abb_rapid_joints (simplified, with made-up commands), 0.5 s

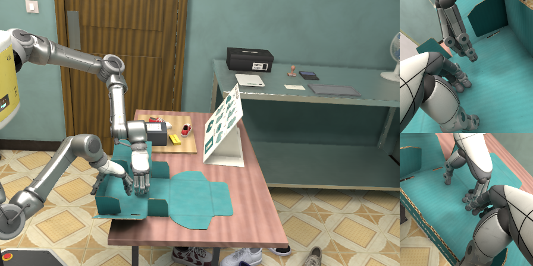R joints 17 22 -49 123 10 -90 42, 474 -57 63, -14 0 -99, 93 34 -13, 104, tips 8 -15 131, 25 112 135, 7 112 135, -11 113 132. L joints 62 41 -95 101 59 -25 8, 565 29 18, 0 0 -100, -24 97 0, 50, tips 13 -17 134, 25 -84 135, 6 -84 135, -11 -84 131. Torso joints 809. Base. Camera 666 -1244 922, 9 89 -45, 99 -6 8
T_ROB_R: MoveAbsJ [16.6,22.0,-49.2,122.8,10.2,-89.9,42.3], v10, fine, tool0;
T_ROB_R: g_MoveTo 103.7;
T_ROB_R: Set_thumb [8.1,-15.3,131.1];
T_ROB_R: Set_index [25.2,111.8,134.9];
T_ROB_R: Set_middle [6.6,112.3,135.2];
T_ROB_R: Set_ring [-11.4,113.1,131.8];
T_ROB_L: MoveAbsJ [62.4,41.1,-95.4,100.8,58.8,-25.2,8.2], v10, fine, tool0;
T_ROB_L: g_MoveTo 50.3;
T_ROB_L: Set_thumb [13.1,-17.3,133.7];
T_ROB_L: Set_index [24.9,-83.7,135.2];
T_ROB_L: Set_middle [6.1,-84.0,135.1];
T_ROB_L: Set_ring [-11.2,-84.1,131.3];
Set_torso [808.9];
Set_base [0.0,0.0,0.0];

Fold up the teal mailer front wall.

T_ROB_R: MoveAbsJ [17.0,20.7,-47.2,117.2,18.0,-91.0,41.6], v80, fine, tool0;
T_ROB_R: g_MoveTo 96.8;
T_ROB_R: Set_thumb [9.9,-4.1,134.3];
T_ROB_R: Set_index [25.1,112.5,134.6];
T_ROB_R: Set_middle [6.5,113.1,135.1];
T_ROB_R: Set_ring [-11.3,113.8,131.7];
T_ROB_L: MoveAbsJ [61.9,40.6,-95.7,99.9,59.0,-24.8,7.9], v10, fine, tool0;
T_ROB_L: g_MoveTo 47.9;
T_ROB_L: Set_thumb [14.1,-21.2,133.7];
T_ROB_L: Set_index [24.9,-86.6,135.2];
T_ROB_L: Set_middle [7.2,-83.1,136.1];
T_ROB_L: Set_ring [-11.2,-83.9,131.3];
Set_torso [807.8];
Set_base [-0.1,0.0,0.0];
